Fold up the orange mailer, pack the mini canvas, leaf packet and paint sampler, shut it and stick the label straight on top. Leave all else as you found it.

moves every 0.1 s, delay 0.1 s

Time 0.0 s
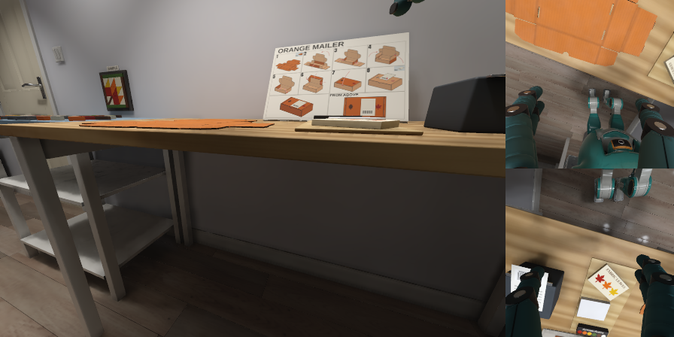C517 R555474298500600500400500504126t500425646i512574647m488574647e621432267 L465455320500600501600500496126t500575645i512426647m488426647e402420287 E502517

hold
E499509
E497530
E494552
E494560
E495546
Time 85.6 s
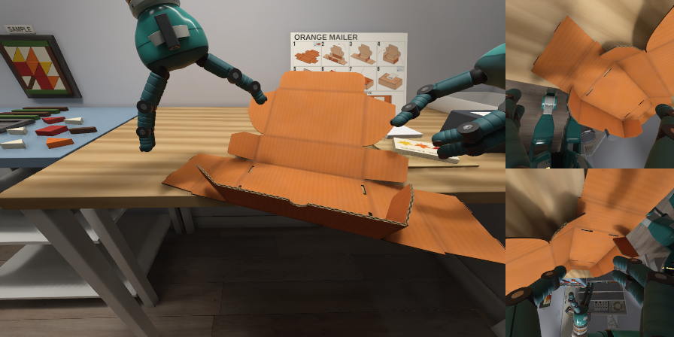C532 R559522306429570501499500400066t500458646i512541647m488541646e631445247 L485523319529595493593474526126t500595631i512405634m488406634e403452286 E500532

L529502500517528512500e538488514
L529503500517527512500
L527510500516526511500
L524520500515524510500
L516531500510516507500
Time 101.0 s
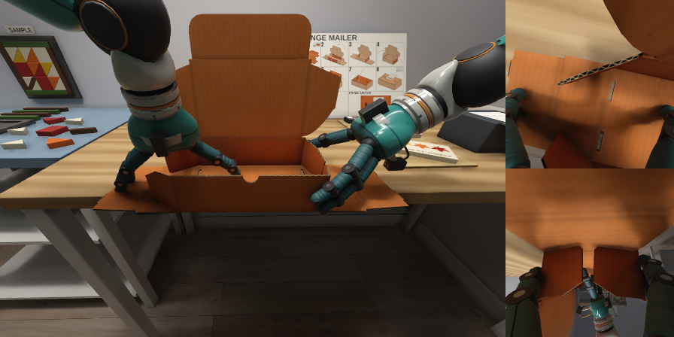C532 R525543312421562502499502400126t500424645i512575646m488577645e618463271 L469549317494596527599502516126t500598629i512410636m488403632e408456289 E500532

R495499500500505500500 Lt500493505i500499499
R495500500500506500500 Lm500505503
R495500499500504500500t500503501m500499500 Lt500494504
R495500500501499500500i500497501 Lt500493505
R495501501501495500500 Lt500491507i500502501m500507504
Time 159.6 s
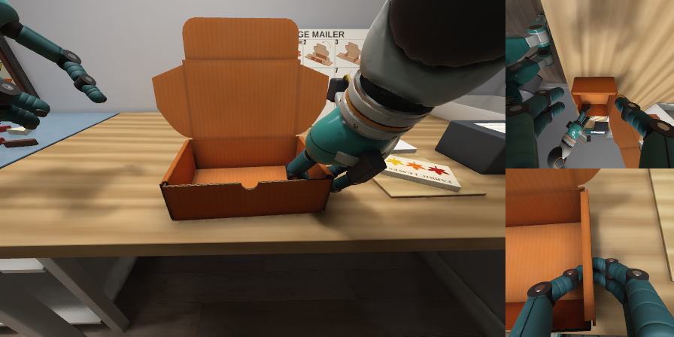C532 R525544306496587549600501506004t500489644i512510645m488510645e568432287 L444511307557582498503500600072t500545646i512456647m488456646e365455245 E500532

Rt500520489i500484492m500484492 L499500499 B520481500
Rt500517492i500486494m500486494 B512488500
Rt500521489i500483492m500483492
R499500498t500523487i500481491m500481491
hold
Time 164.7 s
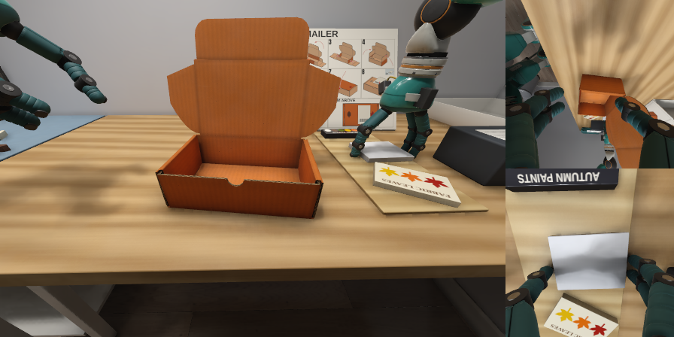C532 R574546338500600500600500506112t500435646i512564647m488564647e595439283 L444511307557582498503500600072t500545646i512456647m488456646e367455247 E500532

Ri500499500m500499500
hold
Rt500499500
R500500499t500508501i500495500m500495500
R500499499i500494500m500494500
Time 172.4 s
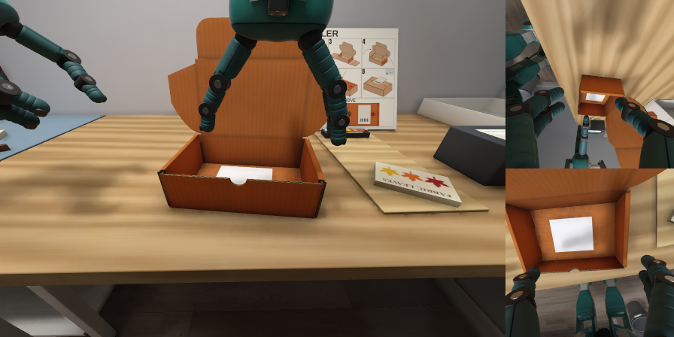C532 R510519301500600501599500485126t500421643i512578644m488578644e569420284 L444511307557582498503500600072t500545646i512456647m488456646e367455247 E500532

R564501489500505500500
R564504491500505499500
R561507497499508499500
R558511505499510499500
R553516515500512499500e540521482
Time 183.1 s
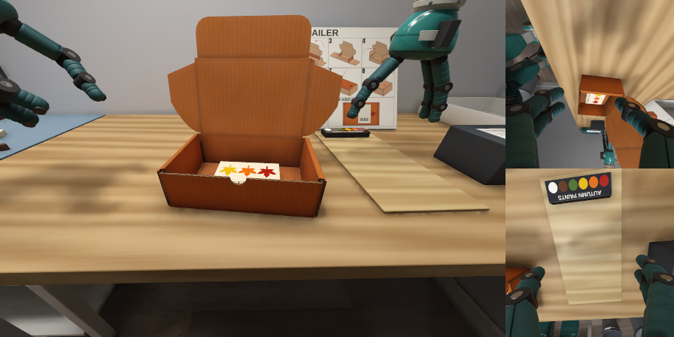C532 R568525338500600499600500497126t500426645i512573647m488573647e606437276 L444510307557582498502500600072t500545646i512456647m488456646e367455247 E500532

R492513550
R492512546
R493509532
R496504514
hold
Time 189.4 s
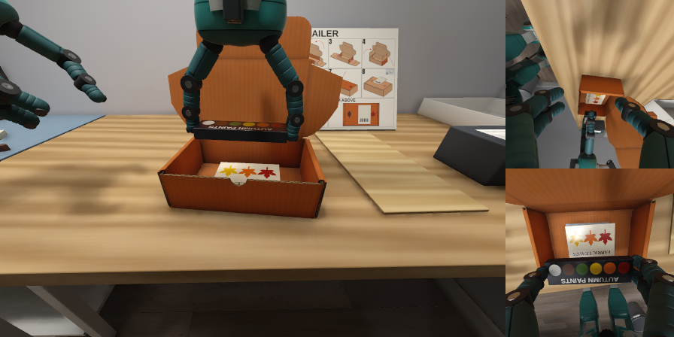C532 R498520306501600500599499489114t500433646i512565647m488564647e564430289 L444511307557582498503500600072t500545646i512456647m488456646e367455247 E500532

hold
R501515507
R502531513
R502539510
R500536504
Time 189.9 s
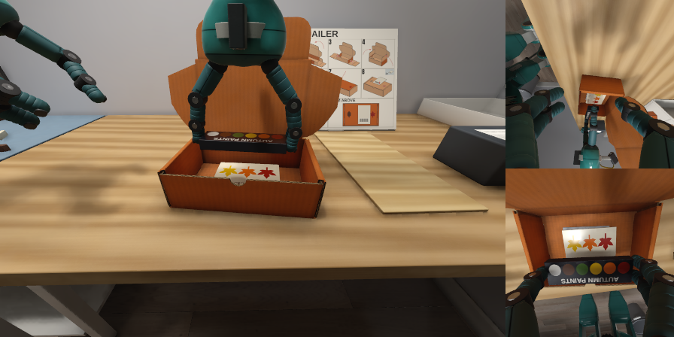C532 R499527309500600500599499489114t500433646i512565647m488564647e564434291 L444511307557582498502500600072t500545646i512456647m488456646e367455247 E500532

R500528500
R500518499
R500509500
hold
hold
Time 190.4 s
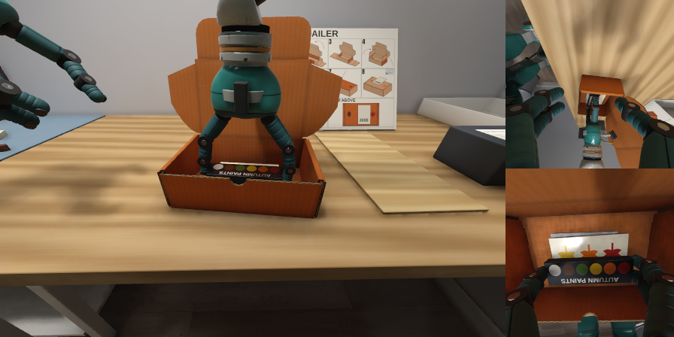C532 R499540310500600500599500489115t500433646i512565647m488564647e561442294 L444511307557582498503500600072t500545646i512456647m488456646e367455247 E500532

Rt500507502i500494501m500493501 L509492515508504493500t500502500i500498500m500498500
R500502500501500500500t500502501i500498501m500498501 L518483531516507486500
R500506503508499499500t500499500i500501500m500501500 L520481537518508483500m500498500
R500511505515498498500t500498500i500502500m500502500 L520481537518508483500
R500513505518498497500t500497500i500503500m500503500e479488496 L521481537519508483500
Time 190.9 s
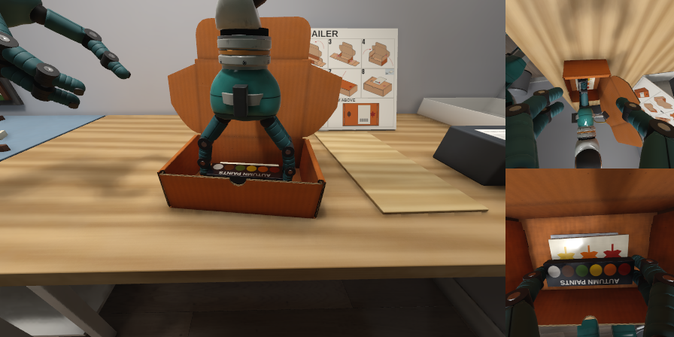C532 R499541310501600505599499490117t500431646i512566647m488566647e560441293 L451505317570571507510481598075t500547646i512454647m488455646e368459251 E500532

R501513505519497497500t500497500i500504500m500504500 L521481537519508483500
R502513505519497497500t500491498i500512497m500513497 L521481536518508483500
R502514505517498497500t500489495i500516494m500517494 L519484534517508484500
R502512504510499498500t500488493i500515493m500514494 L512490521511505490500
Rt500492494i500506497m500508496 L505497508
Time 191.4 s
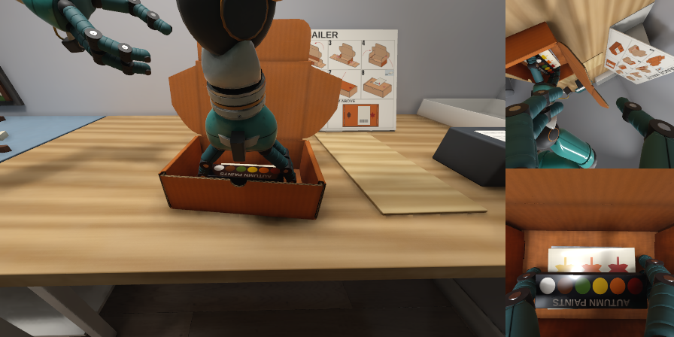C532 R499547314506592539600496494126t500419642i512578644m488581643e548439292 L463494337590541513513446583076t500547646i512454647m488454646e376475263 E500532

Rt500496497i500500499
Rt500501500i500497501m500500499
R501504500500500500500t500504502m500498501
Rt500502501i500498501m500494503 L500500500
Rt500509505i500492503m500486507 L499499500
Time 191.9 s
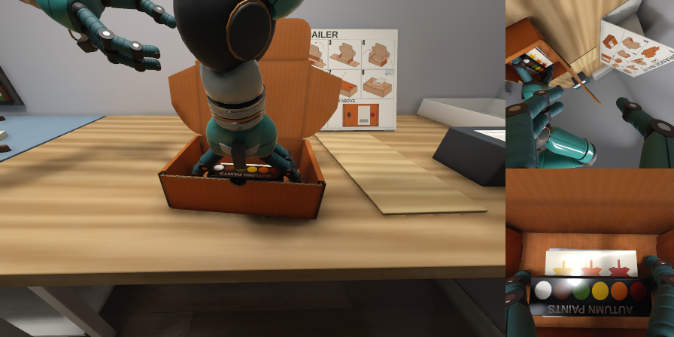C532 R499548315505591542600497495126t500411637i512583641m488589638e547439292 L464493339592538513512443581076t500547646i512454647m488454646e378477264 E500532

Rt500519509i500485506m500478510
Rt500529511i500478507m500470511 L500499501
Rt500528511i500484505m500474510
Rt500518508i500493503m500478509
Rt500508504i500504500m500485507
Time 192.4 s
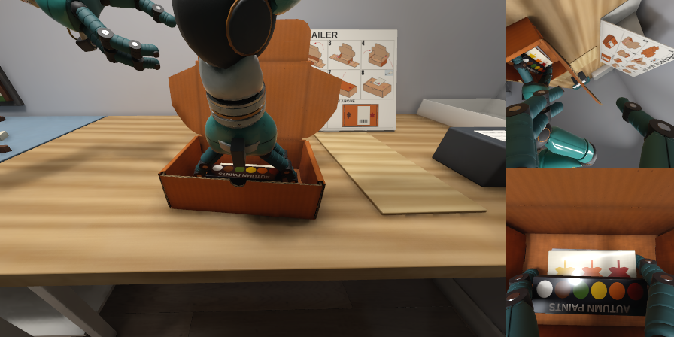C532 R499547315505590543600497495126t500421642i512564648m488581642e547439292 L464493339592538513512443581076t500547646i512454647m488454646e378476264 E500532

R503509500t500501501i500510498m500490505
Rt500497499i500512497m500494504
R501509502499499499500 L498500502500499500500 B498501498
R498509504 L495500504 B496501495
R496509506500498500500 L493499504500498500500 B494502491
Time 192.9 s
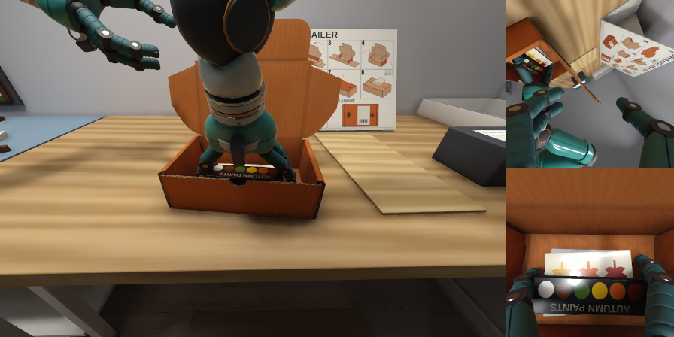C532 R499547315506591542600496495126t500420642i512574647m488580644e547438292 L464493339591538514512443582076t500547646i512454647m488454646e377476264 E500532

R494509508500497500500 L492499506500498500500 B492502489
R493509510499497500500 L489500507500497500500 B490503486
R491508512499497501500 L487500508500497500500 B488503484
R490508513500496500500 L485500508500496500500 B487504482
R490508514500496500500 L485500508500496500500 B486504481
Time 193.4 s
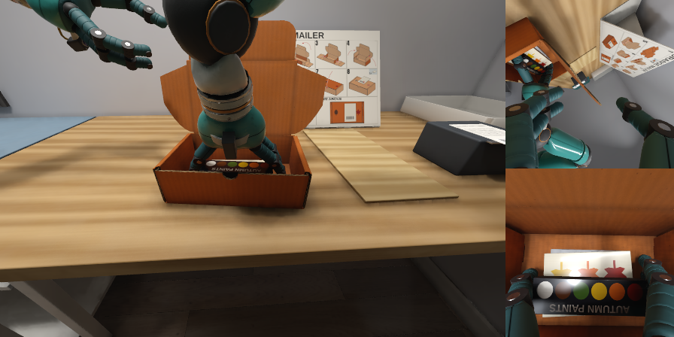C532 R495547320504591542600496499126t500418641i512575646m488581644e545440292 L458493342591538518508443582076t500547646i512454647m488454646e377476263 E500532

R489508514500496501500 L484500509500496500500 B485504480
R488508514499496501500e493509501 L484501509500496500500 B485504480
R489508513499496501500 L485501508500496500500 B486504481
R490508513500496501500m500495502 L485501508500496500500 B487504482
R490508512500496501500 L486500508500497500500 B487504482
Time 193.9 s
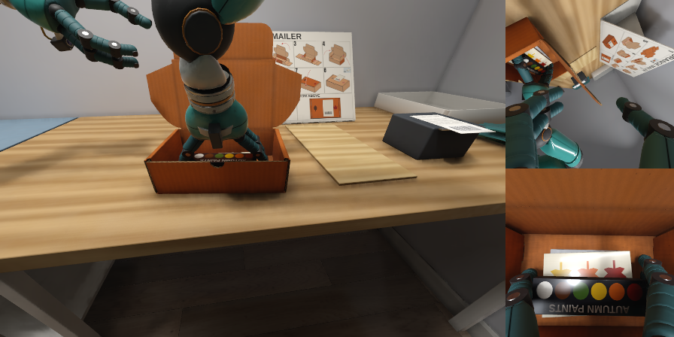C532 R488547327501590543600495507126t500417641i512575646m488580644e541442292 L450493347589538524502443582076t500547646i512454647m488454646e375475261 E500532

R491508511499497501500 L488500506500497500500 B489504484
R493508509499497501500 L490500505500497500500 B491503487
R495508507 L492501505 B492502490
R497508506499499501500 L494502504500499500500 B494501492
R499508503499499501500 B497501495
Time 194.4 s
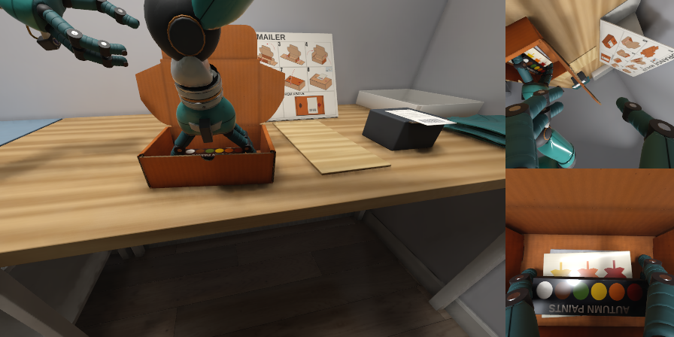C532 R482547332499590543599495512126t500417641i512575646m488580644e539445292 L443493350588538529497443582076t500547646i512454647m488454646e374475260 E500532

L499500502
R502508501
hold
hold
R500502501500500500500 L514505502501499500500t500494500i500506500m500506500
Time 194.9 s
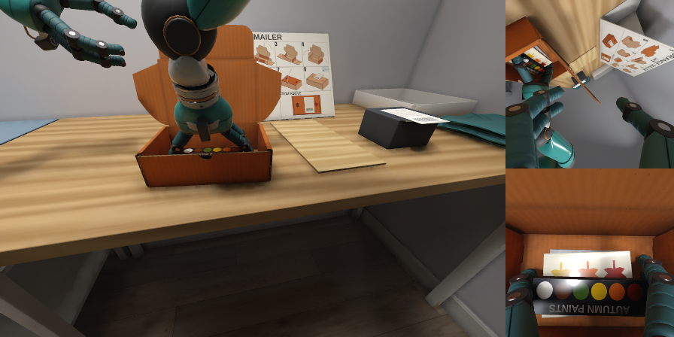C532 R481547333499590543599495513126t500417641i512575646m488580644e538446292 L442493350588538530497443582076t500547646i512454647m488454646e374475260 E500532

R500504501 L528509503502498500500t500488500i500512500m500512500
R500506501 L532509504t500488500i500512500m500512500
R501507500 L528507504t500488500i500512500m500512500
R501508500 L521506505t500488500i500512500m500512500
L513504503504500500500t500496500i500503500m500503500
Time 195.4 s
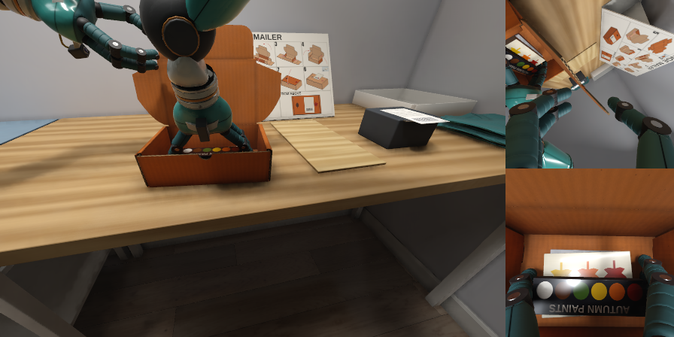C532 R481547333499590543599495513126t500417641i512575646m488580644e538446292 L456496351587537532496441581048t500533646i512468647m488468646e377477263 E500532

L507504498522503500500t500487497i500510498m500510498
L502505493541506501500t500498500i500501500m500501500
L500505487545504503500t500488497i500509498m500508498
L501504484543500504500t500486495i500512497m500510498
L502507483544498504500i500511497m500509498
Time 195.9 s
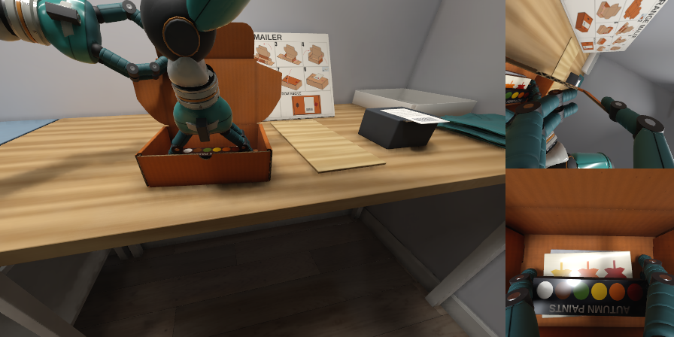C532 R481547333499590543599495513126t500417641i512575646m488580644e538446292 L459497347589518543501407537031t500524645i512474646m488477645e376490256 E500532

L501511482544497504500t500488496i500512497m500506499
L500518483538497503500t500493498i500508499m500501500
L500525486529497502500t500497499i500503500m500497501
L499530492513497500500t500498500i500498502m500495502
L499530499499498499500t500503501i500493502m500493502
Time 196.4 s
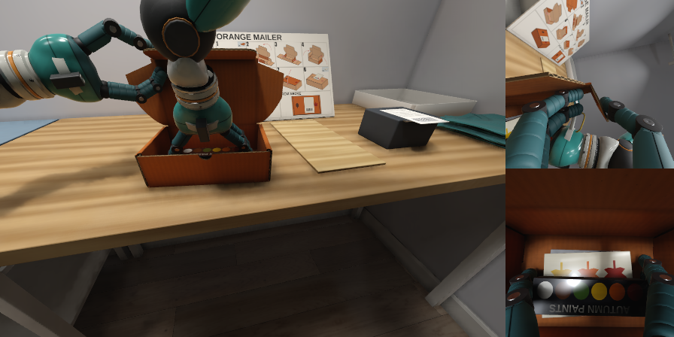C532 R481547333499590543599495513126t500417641i512575646m488580644e538446292 L460504338586491551505404473023t500523645i512483644m488483644e384519240 E500532

L500520502
hold
Lm500498501
Lt500493499
L501504502498500500500t500496499i500503501m500503501
L501503506493500500500t500497499i500504500m500505500
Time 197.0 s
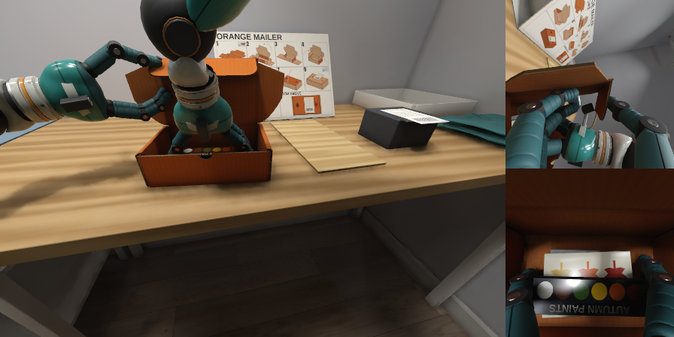C532 R481547333499590543599495513126t500417641i512575646m488580644e538446292 L459509338585491552505403475037t500531647i512477646m488476647e387523236 E500532

L500503510488500500500t500497499i500505500m500506500
L500503511487499500500t500494498i500502499m500502499
L501503509488499500500t500483496i500507498m500508497
L501504505492500500500t500472491i500514494m500514494
L501504503496500500500t500466487i500519492m500519492
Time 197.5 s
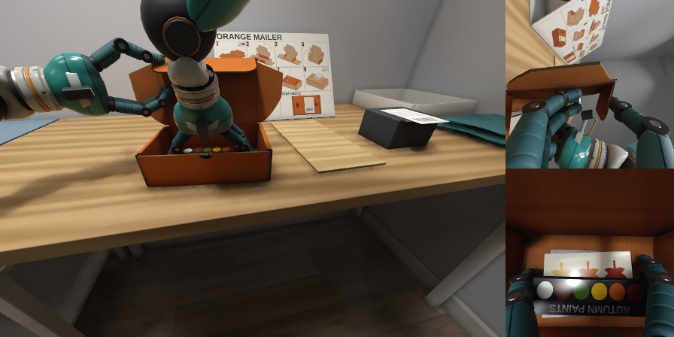C532 R481547333499590543599495513126t500417641i512575646m488580644e538446292 L459509342584499554504400492033t500532646i512482646m488483646e382516240 E500532

L500505502t500472488i500514494m500514494
Lt500480492i500511497m500512496
L499503501t500490497i500504500m500508498
L487501496t500496499i500501500m500503499
L471498490t500501499i500499499m500500499
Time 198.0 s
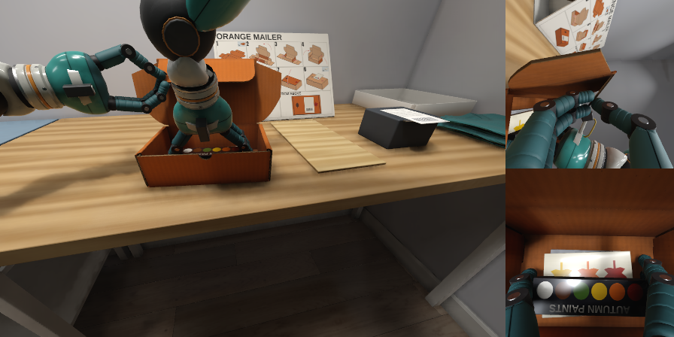C532 R481547333499590543599495513126t500417641i512575646m488580644e538446292 L459510342584500555504400494000t500511641i512498641m488495642e382515241 E500532

L459495487t500504500i500497499m500496500
L458494486t500513503i500485503m500484503
L472496490t500523505i500473506m500474505
L489498496t500530505i500466506m500470505
Lt500533503i500465504m500466503
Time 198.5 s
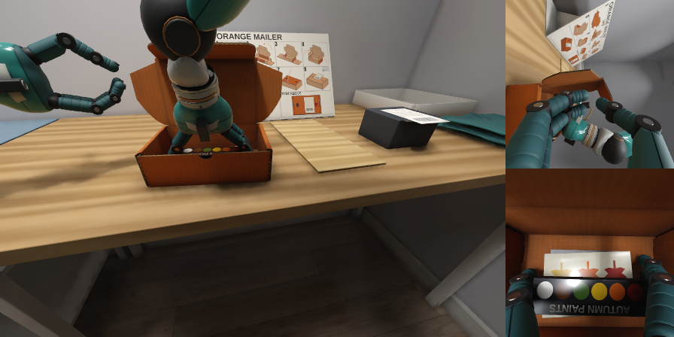C532 R481547333499590543599495513126t500417641i512575646m488580644e538446292 L442507336584501555504400495019t500521643i512486643m488484644e376512231 E500532

Lt500522501i500474501m500475501
hold
hold
L500502502
hold
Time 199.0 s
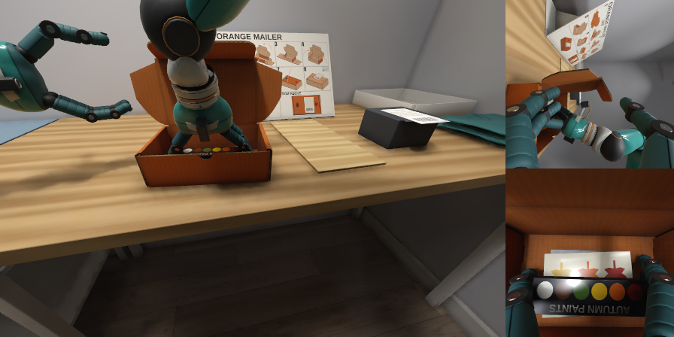C532 R481547333499590543599495513126t500417641i512575646m488580644e538446292 L441507335584501555504400495086t500552646i512450647m488450647e375512230 E500532

L500502502i500499500
hold
hold
hold
R502490492t500505502i500498500m500493503 L491490511502511510500
R502472483t500508504i500496501m500491504 L483478521504521520500
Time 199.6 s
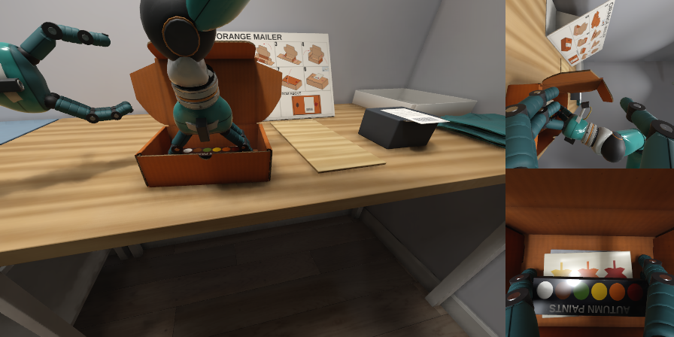C532 R481547333499590543599495513126t500417641i512575646m488580644e538446292 L441508336584501555504400495087t500553646i512449647m488449647e376512231 E500532

R501458477i500495502m500491504 L482472524505523523500
R504458470499500501500t500507503i500495502m500492502 L488478521504523523500
R518458474498497504500t500504501i500494499m500495499e532461491 L497483518504520521500
R533459483496493508500t500510501i500491499m500492499e558462491 L506488515503517518500
R547465494494491513500t500512500i500492498m500492498e582476490 L513495511502514514500
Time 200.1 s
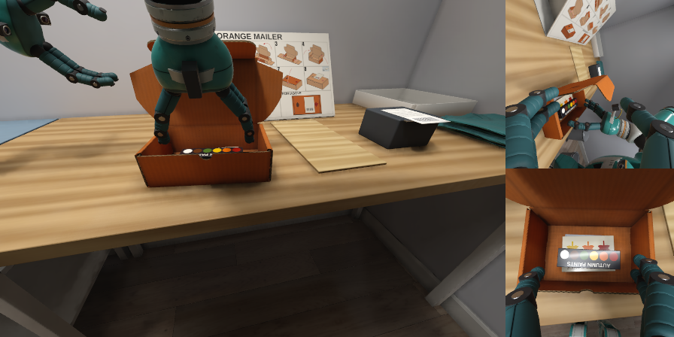C532 R485527320496590542599498515123t500427645i512568648m488567648e547428288 L435497346592533520537410478087t500553646i512449647m488449647e379490260 E500532

R556472503492489516500t500511500i500490499m500490499e599492485 L516499508502511511500
R541482505495492512500t500508500i500490500m500490500 L512499504501506506500
R516493502t500507500i500495500m500495500 L505499501
R500501500499499500500t500506500i500496500m500496500
Rt500504501i500493500m500493500 L498501500500500500500
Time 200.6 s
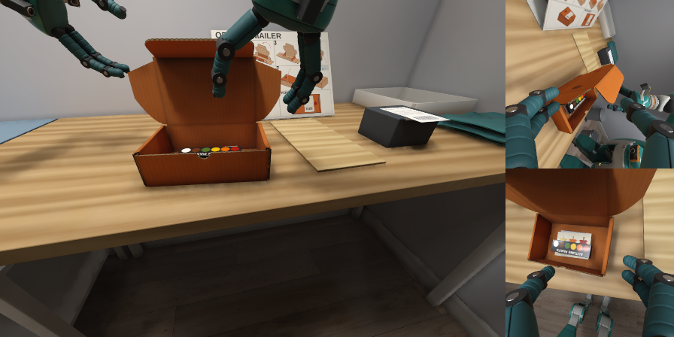C532 R504513319472590532594519528095t500442646i512554647m488554647e582421282 L441495349588548506547418468087t500553646i512449647m488449647e386483272 E500532

R500501501t500516501i500482500m500482500
Rt500502499i500501500m500501500
Ri500505500 L500501500
Rm500509500
R503498501500499501500 L501500500
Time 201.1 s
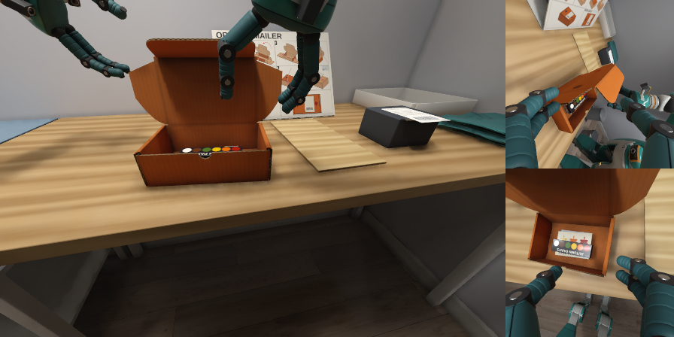C532 R504514319472591531594519528081t500450646i512548647m488548647e582421282 L441495349588548506547418468087t500553646i512449647m488449647e386483272 E500532

R523490503497495507500t500499500 L507500503501503503500
R543481507495491513500e571523476 L514501505501506506500
R545477518494489515500e570542479 L518502506501507508500
R533476530493489515500 L517502505501507508500
R519476538493488515500e519543502 L512502504501506506500
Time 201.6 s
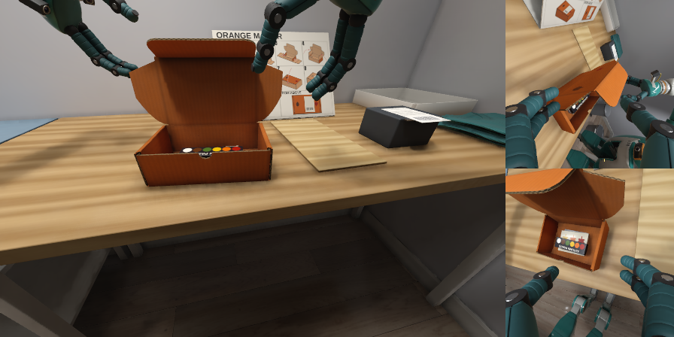C532 R517506323455587521586536536088t500447645i512551647m488552647e605431274 L445495351584554500551422463087t500553646i512449647m488449647e391480277 E500532

R506476543495488515500
R500481545494490514500 L501501501
R496484541495491512500
R494486536496492511500
R494489533496493510500
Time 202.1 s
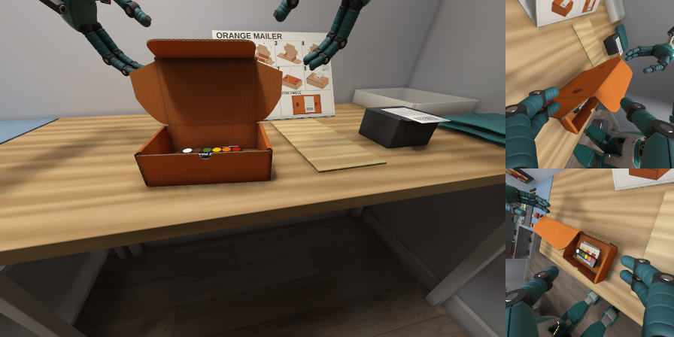C532 R521495344431572499565562545088t500447645i512551647m488552647e603449282 L449496351581559496553425460087t500553646i512449647m488449647e395478280 E500532

R488499527496494510500
R476514516497495509500 L500500500
R476519508498496506500
R488509503
hold
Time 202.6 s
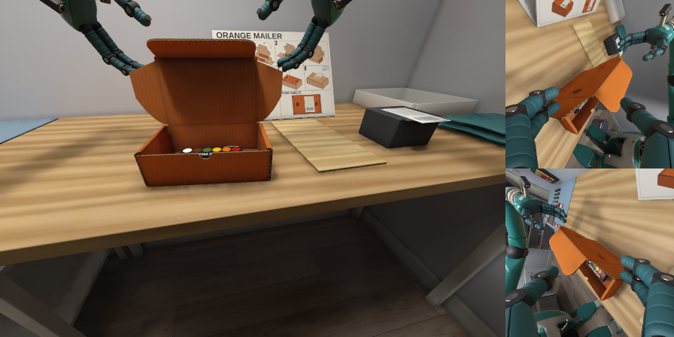C532 R512496355421559486547575547088t500447645i512551647m488552647e583460292 L449496351581559496553425460087t500553646i512449647m488449647e395478280 E500532

R501500500500501500500
hold
hold
hold
L500500499
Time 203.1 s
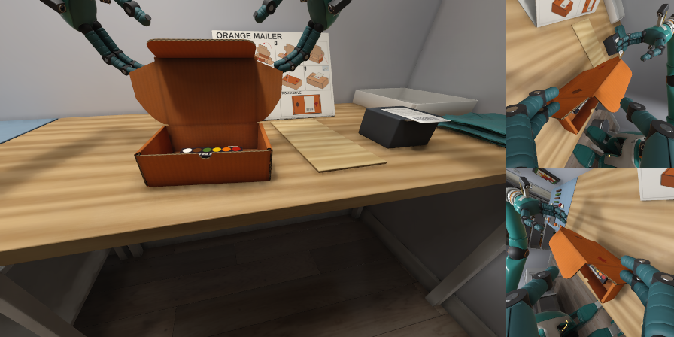C532 R511497355420559486547575547088t500447645i512551647m488552647e583461292 L449496351581559497553425460087t500553646i512449647m488449647e395478280 E500532

hold
hold
hold
R492511493500499500500t500505500i500495500m500496500 L506509496t500495500i500505500m500504500
R484520485502499499500 L512517491502499501500
R487516481511499494500e524493492 L511514487511500508500
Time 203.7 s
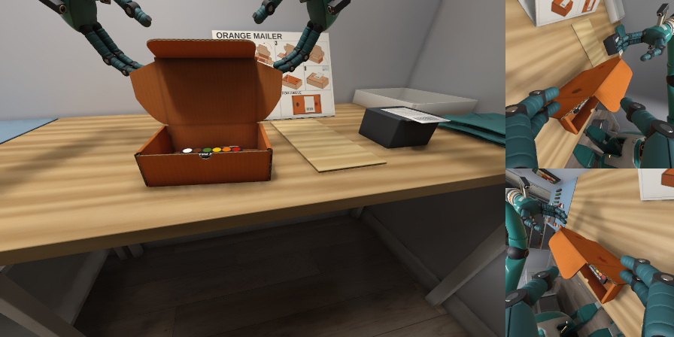C532 R510498354420559486547575547086t500448645i512551647m488551647e583461292 L450497351581559497553425460086t500552646i512449647m488449647e394479279 E500532

R495505481522498489500t500502500e532477487 L506504484520501514500t500494500i500505500m500504500
R499503483526499488500t500510500i500492500m500493500 L503503484523501516500t500500499i500501500m500501500
R499508486522500489500t500519498i500486499m500486499 L502508487519500515500t500496500i500505500m500505500
R499510495508501495500t500521498i500484499m500484499 L501511495507499507500t500501500i500499500m500499500
R499511502494502501500t500493500i500506500m500504500 L501512502495498498500m500499500
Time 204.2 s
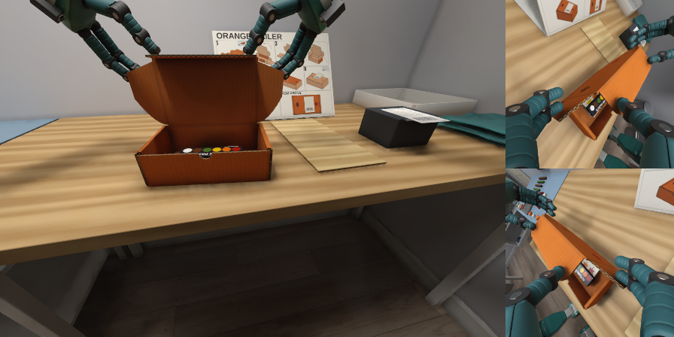C532 R507504346432573507556545569066t500459645i512541647m488543647e597453286 L453503344566573518566454441075t500547645i512455647m488454647e382480269 E500532

R500510503492502502500t500484501m500510500 L501509504493498497500t500502500
Rt500482501m500513500
R499499499499500500500t500490500m500507500 Li500499500
Rt500499500m500501500
Rt500503500m500498500 L500501500
